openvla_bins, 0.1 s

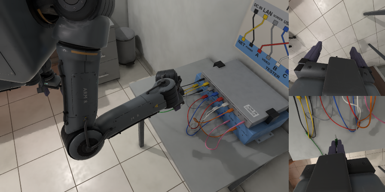R 140 46 872, 29 50 82, 43 70 -57, 7. L -451 -8 1022, -1 64 77, 98 15 -12, 94. Base. Camera 1604, 1 -64 -77

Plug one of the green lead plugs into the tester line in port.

136 141 117 128 128 128 0 128 128 128 128 128 128 255 128 128 128
